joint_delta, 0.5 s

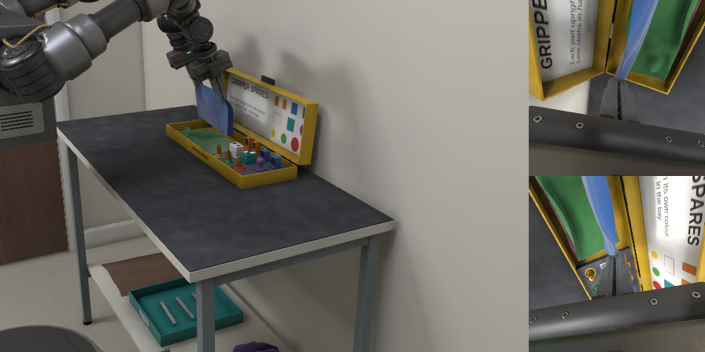R joints 118 -2 -125 77 -60 15 88, 653 -56 974, 34 -5 -94, 93 -13 34, 2. L joints 112 13 -114 76 -64 7 58, 684 131 974, 35 -5 -93, -93 12 -36, 2. Torso joints 661. Base. Camera -323 -1587 1436, 55 75 -36, 81 -59 2

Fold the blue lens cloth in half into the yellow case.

R486506480479528454468498 L487489499480526461506499 B500500500
